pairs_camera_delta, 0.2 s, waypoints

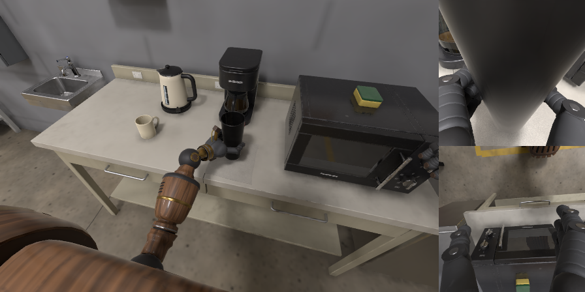R 454 42 328, 0 70 71, -97 -18 17, 126, tips 0 -75 145, 23 74 147, 0 74 147, -23 74 147. L 62 -26 810, 70 -31 65, 70 50 -51, 67, tips 0 44 144, 23 -39 146, 0 -40 146, -23 -41 146. Camera 663, 0 -70 -71

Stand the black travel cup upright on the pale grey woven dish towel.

R: position x=-1 y=+0 z=+0 | L: position x=+6 y=+14 z=+11 rotation rx=+0.3 ry=+0.1 rz=+0.7 grip=-14 thumb thumb_x=+0 thumb_y=-36 thumb_z=-9 index index_x=+0 index_y=+22 index_z=-4 middle middle_x=+0 middle_y=+23 middle_z=-4 ring ring_x=+0 ring_y=+23 ring_z=-4
